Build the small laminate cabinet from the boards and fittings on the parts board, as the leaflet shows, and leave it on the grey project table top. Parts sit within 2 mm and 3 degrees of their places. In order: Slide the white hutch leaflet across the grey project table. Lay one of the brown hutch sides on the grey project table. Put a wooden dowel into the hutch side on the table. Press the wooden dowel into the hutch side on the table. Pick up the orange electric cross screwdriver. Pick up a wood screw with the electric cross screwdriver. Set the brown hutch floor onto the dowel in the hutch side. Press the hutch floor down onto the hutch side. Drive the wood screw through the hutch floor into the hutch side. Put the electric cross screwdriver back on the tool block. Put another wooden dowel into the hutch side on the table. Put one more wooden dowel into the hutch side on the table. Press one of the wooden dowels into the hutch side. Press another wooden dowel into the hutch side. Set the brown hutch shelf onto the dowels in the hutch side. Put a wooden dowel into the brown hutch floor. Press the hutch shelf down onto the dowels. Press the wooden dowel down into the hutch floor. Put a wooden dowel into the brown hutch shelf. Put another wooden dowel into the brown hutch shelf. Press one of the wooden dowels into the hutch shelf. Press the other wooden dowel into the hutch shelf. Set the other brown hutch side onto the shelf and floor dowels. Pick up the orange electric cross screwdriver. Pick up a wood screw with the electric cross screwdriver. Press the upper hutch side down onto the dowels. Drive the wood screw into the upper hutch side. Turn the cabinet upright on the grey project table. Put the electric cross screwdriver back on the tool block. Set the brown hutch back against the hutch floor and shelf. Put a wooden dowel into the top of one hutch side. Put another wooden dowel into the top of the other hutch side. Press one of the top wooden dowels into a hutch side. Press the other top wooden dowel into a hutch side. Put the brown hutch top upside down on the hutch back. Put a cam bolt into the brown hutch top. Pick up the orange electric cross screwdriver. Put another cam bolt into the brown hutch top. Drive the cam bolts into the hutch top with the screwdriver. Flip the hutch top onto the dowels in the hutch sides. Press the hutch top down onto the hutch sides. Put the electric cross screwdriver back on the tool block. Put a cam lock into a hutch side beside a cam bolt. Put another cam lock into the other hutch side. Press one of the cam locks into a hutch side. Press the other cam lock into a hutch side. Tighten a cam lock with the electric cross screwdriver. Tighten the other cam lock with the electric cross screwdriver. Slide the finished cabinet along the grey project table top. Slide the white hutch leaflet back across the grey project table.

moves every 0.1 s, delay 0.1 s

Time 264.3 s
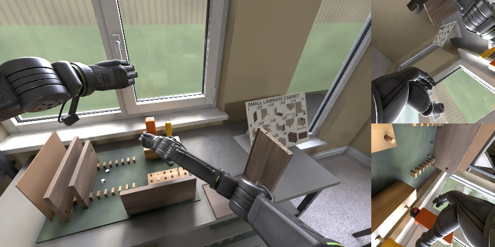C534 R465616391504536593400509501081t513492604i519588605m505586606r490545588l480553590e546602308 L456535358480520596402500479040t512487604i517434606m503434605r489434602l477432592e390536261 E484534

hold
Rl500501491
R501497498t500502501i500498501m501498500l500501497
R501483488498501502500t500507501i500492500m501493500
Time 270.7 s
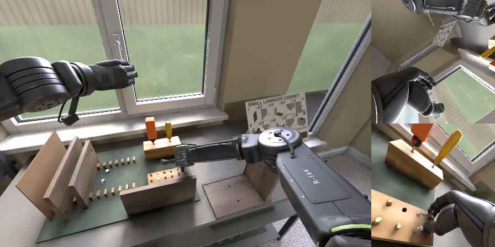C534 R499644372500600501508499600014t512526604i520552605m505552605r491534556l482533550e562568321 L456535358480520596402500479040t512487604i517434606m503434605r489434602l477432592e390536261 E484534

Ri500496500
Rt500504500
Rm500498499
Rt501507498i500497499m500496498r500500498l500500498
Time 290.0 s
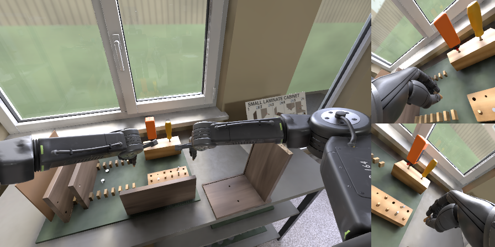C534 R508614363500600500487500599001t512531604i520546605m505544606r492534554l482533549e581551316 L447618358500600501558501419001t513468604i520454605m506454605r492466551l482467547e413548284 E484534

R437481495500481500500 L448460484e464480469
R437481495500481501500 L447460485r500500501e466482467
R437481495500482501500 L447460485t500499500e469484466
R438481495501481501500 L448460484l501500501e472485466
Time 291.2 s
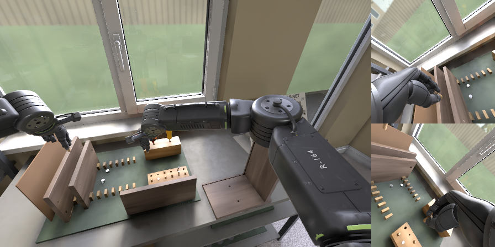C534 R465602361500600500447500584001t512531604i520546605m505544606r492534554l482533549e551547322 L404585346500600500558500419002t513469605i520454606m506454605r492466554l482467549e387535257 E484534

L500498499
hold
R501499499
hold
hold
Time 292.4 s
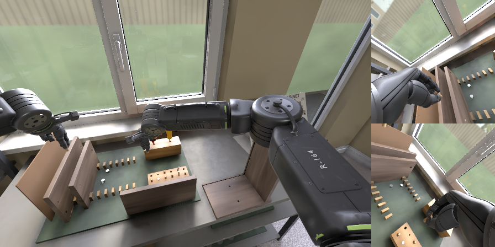C534 R465602361500600500447500585001t512531604i520546605m505544606r492534554l482533549e551547322 L404585346500600500558500419002t513469605i520454606m506454605r492466554l482467549e387535257 E484534

hold
B498496500
B493489500
B487479500
B482470500
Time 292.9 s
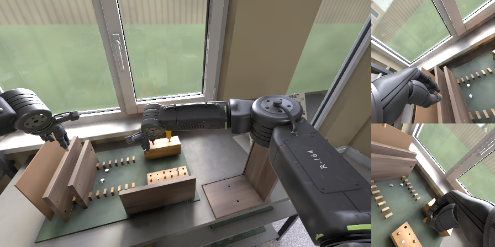C534 R465602361500600500447500585001t512531604i520546605m505544606r492534554l482533549e552547321 L404585346500600500558500419002t513469605i520454606m506454605r492466554l482467549e389535256 E484534

B477462500
B473455500
B469449499
B466445499
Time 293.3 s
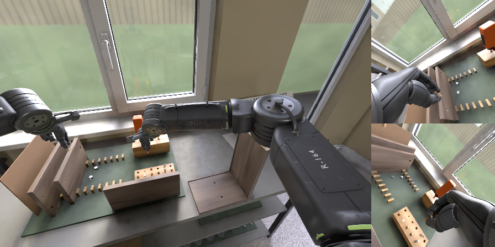C534 R465602361500600500447500585001t512531604i520546605m505544606r492534554l482533549e552547322 L405585346500600500558500419002t513469605i520454606m506454605r492466554l482467549e388535256 E484534

B464442500
B464440500
B464440499
B464442499
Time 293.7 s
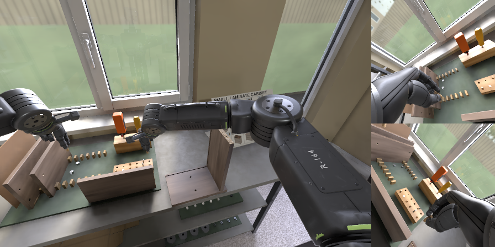C534 R465602361500600500447500585001t512531604i520546605m505544606r492534554l482533549e551547322 L404585346500600500558500419002t513469605i520454606m506454605r492466554l482467549e387535257 E484534

B466445500
B469448500
B472454500
B476461500
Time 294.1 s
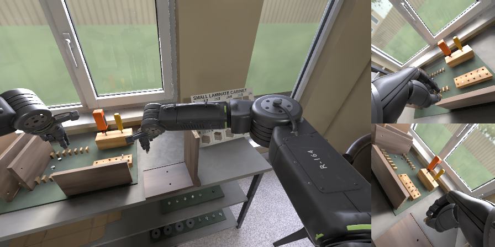C534 R465602361500600500447500585001t512531604i520546605m505544606r492534554l482533549e550547322 L404585346500600500558500419002t513469605i520454606m506454605r492466554l482467549e387535257 E484534

B481469499
B486477499
B491486500
hold
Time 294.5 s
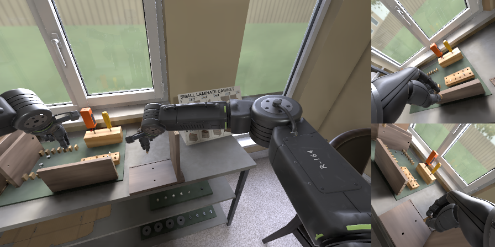C534 R464602361499600500447500585001t512531604i520546605m505544606r492534554l482533549e550547322 L404585346500600500558500419002t513469605i520454606m506454605r492466554l482467549e386535257 E484534

hold
hold
hold
hold
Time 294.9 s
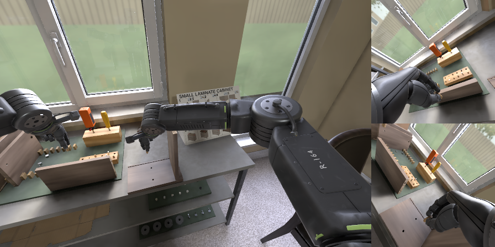C534 R465602361500600500447500585001t512531604i520546605m505544606r492534554l482533549e551547322 L404585346500600500558500419002t513469605i520454606m506454605r492466554l482467549e388535257 E484534

hold
hold
hold
R500519500
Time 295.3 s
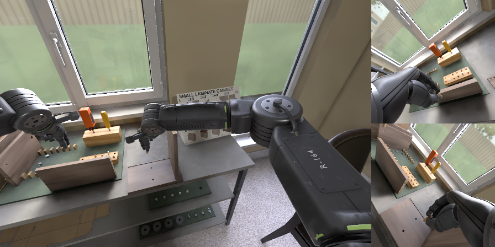C534 R465602361500600500447500585001t512531604i520546605m505544606r492534554l482533549e551547322 L404585346500600500558500419002t513469605i520454606m506454605r492466554l482467549e387535257 E484534

R501538500
R501554500
R501559500e491530501
R500560500
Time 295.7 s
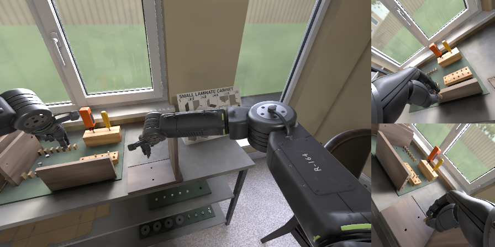C534 R465612361500600500447500585001t512531604i520546605m505544606r492534554l482533549e550553322 L404585346500600500558500419002t513469605i520454606m506454605r492466554l482467549e387535257 E484534

R500559500
R501553500
R501545500501499500500
R501532500
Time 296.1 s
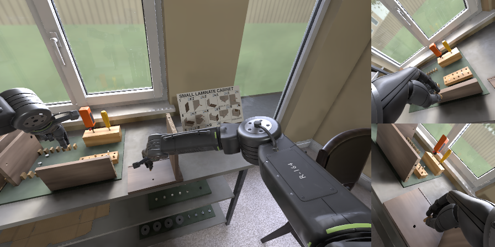C534 R465631361500600499447500585001t512531604i520546605m505544606r492534554l482533549e547563322 L404584346500600500558500419002t513469605i520454606m506454605r492466554l482467549e387535256 E484534

R501521499
R501512499
R501507499
R501504499
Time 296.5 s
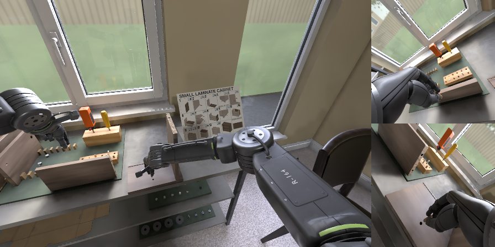C534 R465640362500600500446500584001t512531604i520546605m505544606r492534554l482533549e545568321 L404584346500600500558500419002t513469605i520454606m506454605r492466554l482467549e387535256 E484534

R501502499
hold
hold
hold
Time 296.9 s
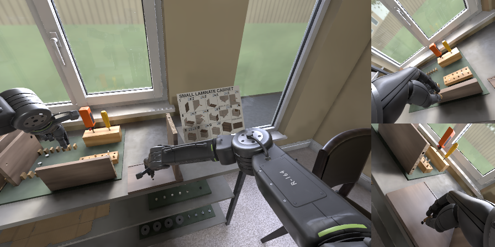C534 R465641362500600500446500584001t512531604i520546605m505544606r492534554l482533549e545569321 L404584346500600500558500419002t513469605i520454606m506454605r492466554l482467549e387535256 E484534

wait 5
R501502499
R502505499
R502508499
R503509499
R502507500
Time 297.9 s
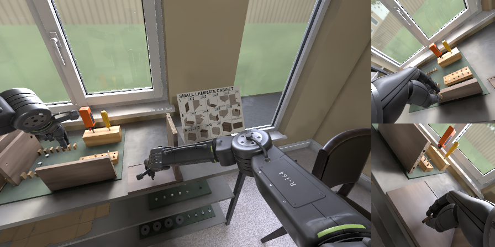C534 R465643362500600500446500584001t512531604i520546605m505544606r492534554l482533549e545570321 L404584346500600500558500419002t513469605i520454606m506454605r492466554l482467549e387535257 E484534

R502505500
R501503501
R501503501e496500499
hold
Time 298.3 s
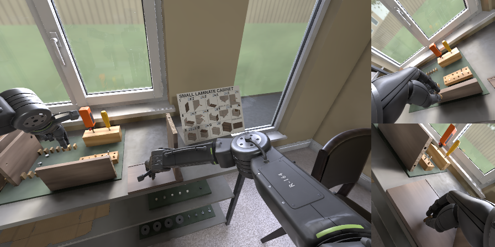C534 R465645362500600500446500584001t512531604i520546605m505544606r492534554l482533549e545572321 L404584346500600500558500419002t513469605i520454606m506454605r492466554l482467549e387535257 E484534

R501502500
R501502499
R501502498
hold
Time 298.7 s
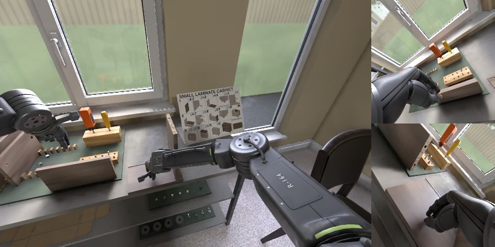C534 R465647362500600500446500584002t512530604i520545605m505544605r492534554l482533549e544572321 L404585346500600500558500419002t513469605i520454606m506454605r492466554l482467549e387535257 E484534

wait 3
Ri500501500m501501500r500500501
Rt500498500i500504500m501505500
Rt500495500i500508500m500509500r500500501l501500501
Rt500494500i500508500m500509500r500500501
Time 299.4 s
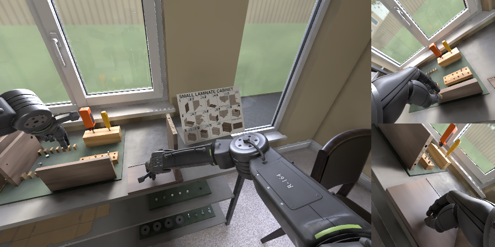C534 R465647362500600500446500584003t512530604i520546605m505545605r492534554l482533549e544572321 L404585346500600500558500419002t513469605i520454606m506454605r492466554l482467549e387535257 E484534

hold
Rm500503500
hold
hold
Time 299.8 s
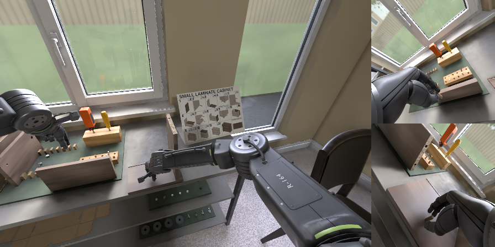C534 R465647362500600500446500584018t512524604i520554605m505555605r492534555l482533550e544572321 L404585346500600500558500419002t513469605i520454606m506454605r492466554l482467549e387535257 E484534

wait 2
R501489499 L515512507500505500500
R502478498 L529526515500510500500
R507473492 L541537522500514500500
R514477483 L544540524500515500500
R522485469e529488503 L545540524501515500500e521518532
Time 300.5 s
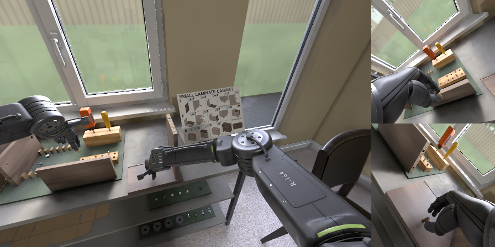C534 R466642362500600500446500584018t512524604i520554605m505555605r492534555l482533550e546570321 L411592350500600500551500414002t513469605i520454606m506454605r492466554l482467549e390538262 E484534

R530492457e535491501 L545540524501516500500e523519531
R536497450e539495499 L545541524501516500500e525521531
R538499447e540499496 L545541524501516500500e528524531
R538500446e538501494 L545541524501515500500e530526529
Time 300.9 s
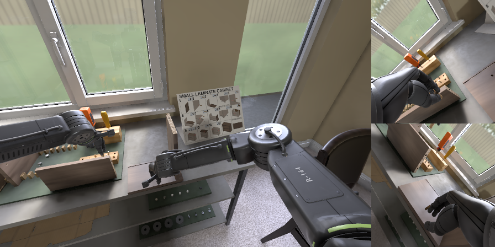C534 R474638350500600501446499584018t512524604i520554605m505555605r492534555l482533550e557566322 L425605358500600500535500406002t513469605i520454606m506454605r492466554l482467549e397543272 E484534

R536500448e534502493 L544541524501515500500e533527528
R526500462 L544541524501515500500
R515500479 L544541524501516499500
L543541524501516499500
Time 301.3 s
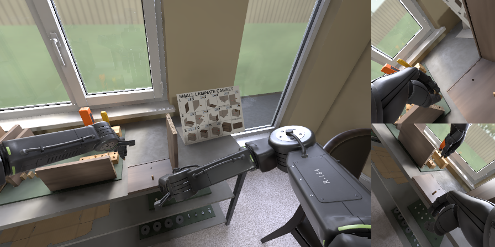C534 R485638334499600501446499584018t512524604i520554605m505555605r492534555l482533550e569567320 L440619367500600499518500402002t513469605i520454606m506454605r492466554l482467549e407552281 E484534

L542541524501515500500
L540539522501514500500
L535534519501512500500
L525526513501509500500
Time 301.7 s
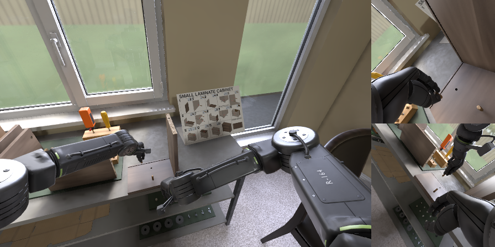C534 R486638332500600500446500584018t512524604i520554605m505555605r492534555l482533550e570567319 L454633375500600499501499400002t513469605i520454606m506454605r492466554l482467549e420563288 E484534

L514518507
L506512502
L502508500
L501505499
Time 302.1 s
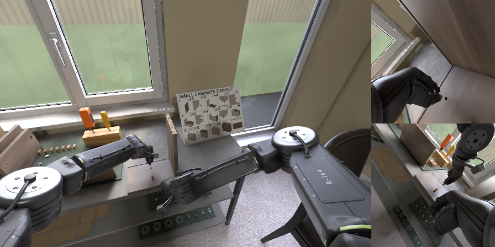C534 R486638332500600500446500584018t512524604i520554605m505555605r492534555l482533550e570567319 L460640378500600499493499400002t513469605i520454606m506454605r492466554l482467549e429571290 E484534

L499503499501500500500
hold
hold
L500499498
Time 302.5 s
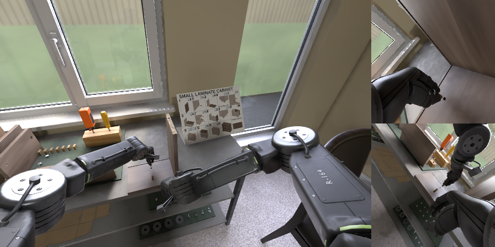C534 R486638332500600500446500584018t512524604i520554605m505555605r492534555l482533550e570567319 L460642379500600500493500400002t513469605i520454606m506454605r492466554l482467549e430572290 E484534

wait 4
L499499498
R499500499 L499498497
hold
hold
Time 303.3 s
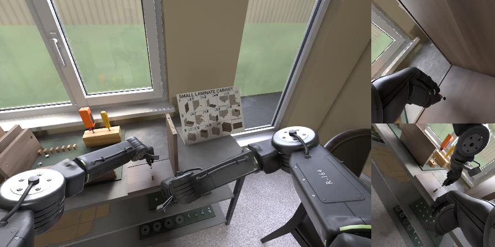C534 R486638332500600500446500584018t512524604i520554605m505555605r492534555l482533550e570567319 L460642379500600500493500400002t513469605i520454606m506454605r492466554l482467549e430572290 E484534

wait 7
L500503498
L501506498
L501508497
L501508497
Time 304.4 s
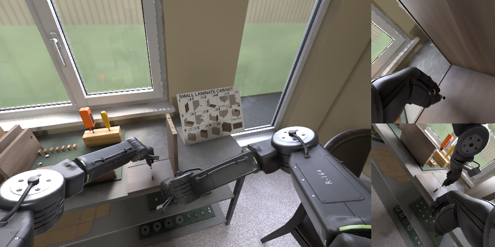C534 R486638332500600500446500584018t512524604i520554605m505555605r492534555l482533550e570567319 L460643378500600500493500400002t513469605i520454606m506454605r492466554l482467549e430572290 E484534

L500507498
L500505499
L499503500
L499502500
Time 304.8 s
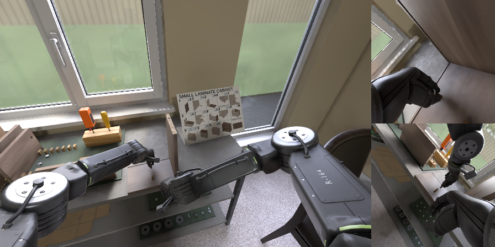C534 R486638332500600500446500584018t512524604i520554605m505555605r492534555l482533550e570567319 L460645378500600500493500400002t513469605i520454606m506454605r492466554l482467549e431574290 E484534

L499502499
L500502499
L500502498
L501502498
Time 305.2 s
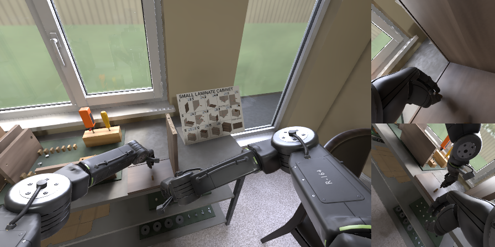C534 R486638332500600500446500584018t512524604i520554605m505555605r492534555l482533550e570567319 L460646379500600500493500400002t513469605i520454606m506454605r492466554l482467549e432575290 E484534

hold
hold
hold
hold
Lt500499500
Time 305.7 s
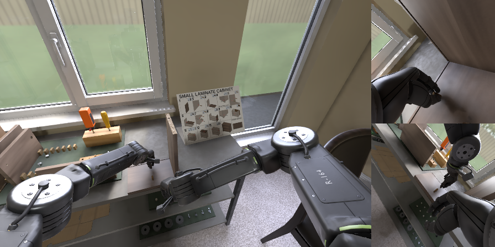C534 R486638332500600500446500584018t512524604i520554605m505555605r492534555l482533550e570567320 L460647379500600500493500400003t513469605i520455606m506454605r492466554l482467549e432575290 E484534

Lt500501500i500499500m500499500
Lt500502500i500498500m500498500
Lt500502500i500497500m500498500
Lt500503500i500497500m500497500
Lt500505500i500493500m500494500
Lt500505500i500493500m500494500r500500501l500500501
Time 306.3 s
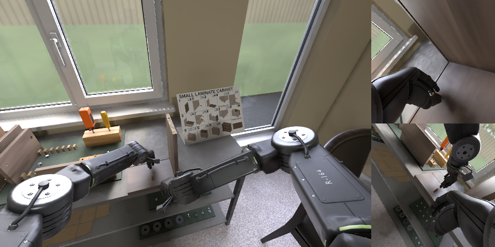C534 R486638332500600500446500584018t512524604i520554605m505555605r492534555l482533550e570567319 L460647379500600500493500400009t512472605i520451605m506450605r492466554l482467549e432576290 E484534

hold
Lt500501500
hold
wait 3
L500491498e499492502
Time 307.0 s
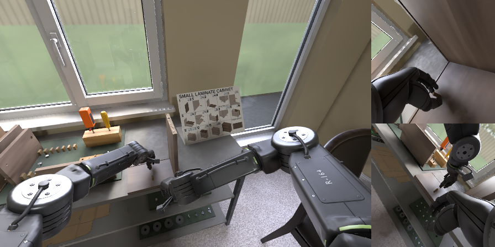C534 R486638332500600500446500584018t512524604i520554605m505555605r492534555l482533550e570567319 L460647379500600500493500400018t512476605i520445605m506445605r492466555l482467550e432576290 E484534

L500483498
L499478498
L499478498
L499483498
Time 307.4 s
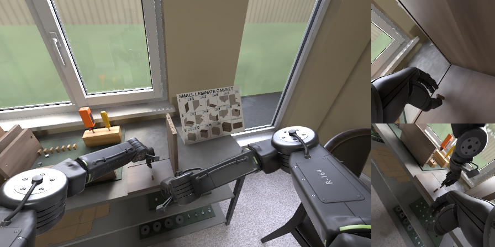C534 R486638332500600500446500584018t512524604i520554605m505555605r492534555l482533550e570567319 L460642379500600500493500400018t512476605i520445605m506445605r492466555l482467550e431572291 E484534

L500488498
L500492498
hold
hold
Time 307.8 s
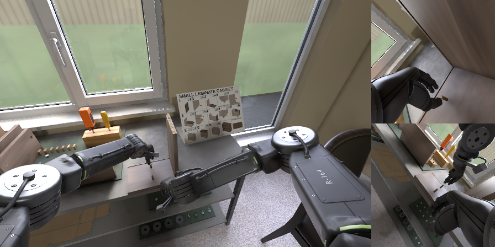C534 R486638332500600500446500584018t512524604i520554605m505555605r492534555l482533550e570567319 L460638379500600500493500400018t512476605i520445605m506445605r492466555l482467550e429569291 E484534

hold
hold
Lt513494499i501491501m500496501r500501502
Lt533481493i502469498m500476504r499501513l500501505
Lt541466480i502449487m499449497r497479540l498495524
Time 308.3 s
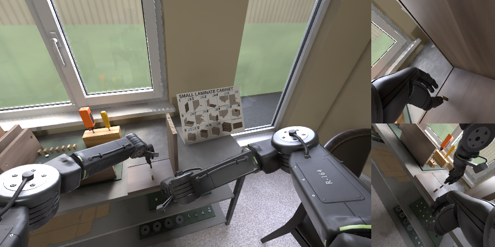C534 R486638332500600500446500584018t512524604i520554605m505555605r492534555l482533550e570567319 L460638379500600500493500400020t521473605i521439606m506442606r492467556l482467550e429569291 E484534

Lt529455468i501451480m498440484r494436539l489465537
Lt502453463i500469482m498453476r494418514l483436519
Lt492470476i500487489r496434485l487438496
Lt493489491m499494495r500477488l496466486
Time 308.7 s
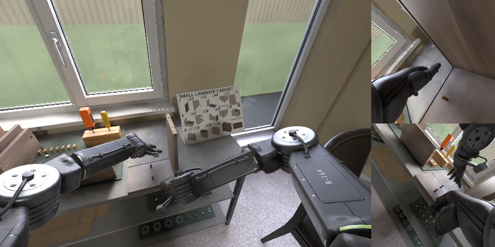C534 R486638332500600500446500584018t512524604i520554605m505555605r492534555l482533550e570567319 L460638379500600500493500400028t557421567i522384587m504376591r486396596l467419587e429569291 E484534

Lt500502502i497506505m499507507r500495496l500493494
Lt498512509i492530519m499536518r501521512l500504503
Lt489523511i493559522m500574504r503557510l504531512
Lt478532506i496561512m502576472r505577481l512559497
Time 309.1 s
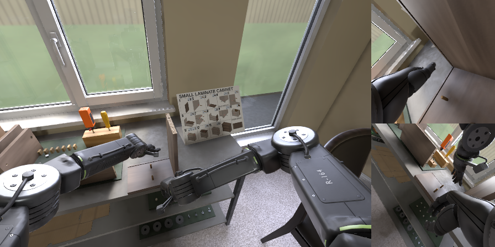C534 R486638332500600500446500584018t512524604i520554605m505555605r492534555l482533550e570567319 L460638379500600500493500400010t550422571i516402599m503398603r486397596l466405578e429569291 E484534

Lt473534496i500546500m503548458r505557459l514557472
Lt480525494i500522497r502523461l504533467
Lt490513495
Lt495506498i500503499m500501496r500500494l503500492
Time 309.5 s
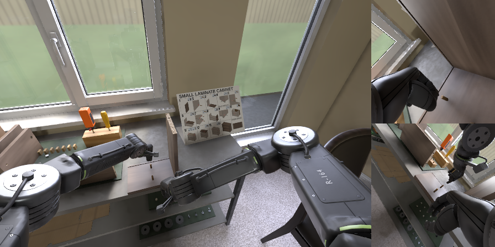C534 R486638332500600500446500584018t512524604i520554605m505555605r492534555l482533550e570567319 L460638379500600500493500400000t522459570i514456606m505463565r491466559l480468556e429569291 E484534

R502499499 L500499498501500500500t498502499i501503499r500500498
R511499502 L499500498506500500500t498502499l501499497
R522499505 L498501498511500499500i500502500
R528500507 L498503497513500499500i500501500l500500499
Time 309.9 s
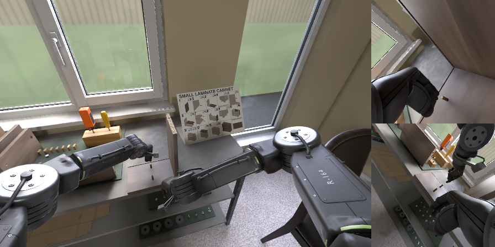C534 R488638332500600500446500584018t512524604i520554605m505555605r492534555l482533550e571566319 L460638379500600503493503400000t518463568i515460605m505464562r491466556l481467550e428568290 E484534

R528500506 L498502496513500498500i499500500
R522500505 L499502496510501499500i500499500
R515499503 L500501497508501499500
R508499502 L500501498
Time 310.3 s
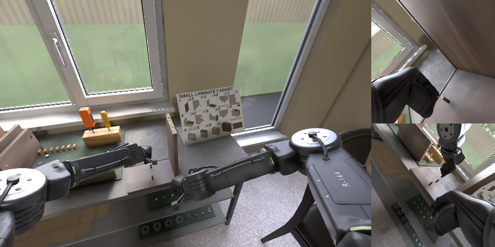C534 R496638334500600500446500584018t512524604i520554605m505555605r492534555l482533550e579566316 L459639379501599517493517402000t518463568i515461604m505464562r491466556l481467550e422569289 E484534

R504499501 Le500501499
R502500500 Li500499500
hold
L499499498i500499500
